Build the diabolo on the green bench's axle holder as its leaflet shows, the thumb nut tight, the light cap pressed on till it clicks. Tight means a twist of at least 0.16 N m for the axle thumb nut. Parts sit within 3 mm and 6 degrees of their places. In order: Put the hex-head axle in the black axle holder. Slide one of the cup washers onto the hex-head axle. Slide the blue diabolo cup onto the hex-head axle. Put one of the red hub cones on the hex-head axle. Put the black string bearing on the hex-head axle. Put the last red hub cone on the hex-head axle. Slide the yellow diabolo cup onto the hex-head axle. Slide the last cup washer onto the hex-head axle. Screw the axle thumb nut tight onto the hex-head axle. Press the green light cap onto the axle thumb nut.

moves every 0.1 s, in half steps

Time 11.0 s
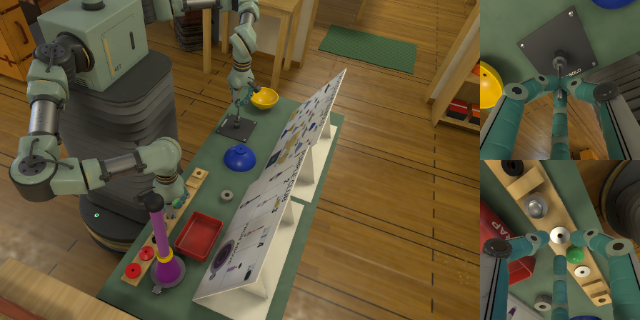C547 R464717394500600499488501599029t500477646i520511646m480511646e398652369 L514696498500600500461500408002t500509646i508495647m492496646e514628568

hold
hold
hold
L499508502
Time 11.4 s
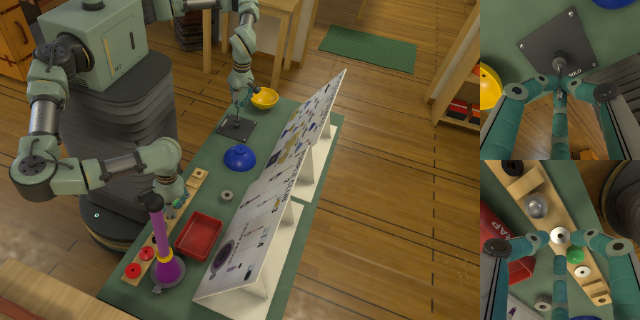C547 R464717393500600499488501599029t500477646i520511646m480511646e398652369 L514697498500600500461500408002t500509646i508495647m492496646e514629568

L499518502t500497499i496502499m503502499
L499518502t500499500i499501500m501501500
Lt500501500i501500500m499500500
Lt500502499i502499499m498499499
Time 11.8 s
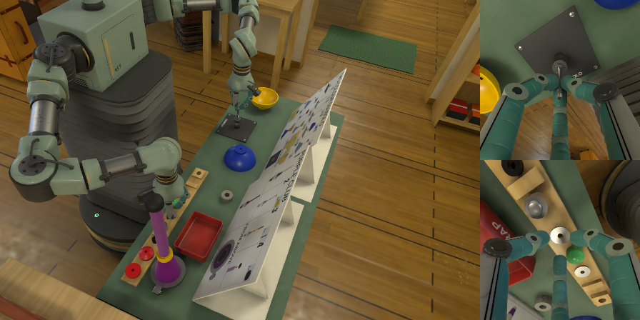C547 R464717393500600499488501599029t500477646i520511646m480511646e398652369 L515700498500600500461500408004t500510647i509495647m491495647e514631568

Lt500504499i503498499m497498499
Lt500505500i504498500m496498500
Lt500507500i505497500m494496500
Li504497500
